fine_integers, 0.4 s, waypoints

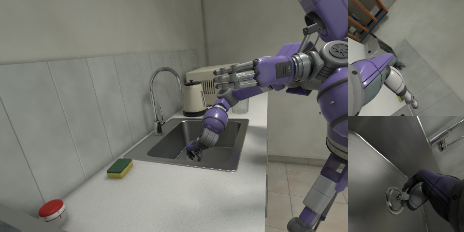R 428 -448 44, -24 -30 -92, 46 -87 16, 24, tips 13 29 124, 24 66 125, 5 69 126, -10 42 56. L 470 -39 514, 46 -88 -9, -89 -46 -5, 96, tips 15 12 123, 21 -106 124, 4 -106 125, -13 -107 122. Camera 771 390 573, -28 -91 -29, -93 33 -14
42784,-44796,4418,27934,6504,-4549,2361,1294,2869,12352,2408,6588,12514,539,6873,12605,-991,4224,5635,46952,-3945,51426,16211,-10416,15328,9600,1504,1196,12309,2112,-10564,12425,394,-10617,12530,-1257,-10692,12154

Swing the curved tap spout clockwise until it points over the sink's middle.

41649,-45673,19012,28577,6852,-3022,5556,1501,1156,12404,2394,8254,12520,645,8202,12507,-987,4008,6515,46944,-3935,51408,16211,-10421,15318,9600,1504,1196,12309,2112,-10563,12424,394,-10617,12530,-1257,-10691,12154
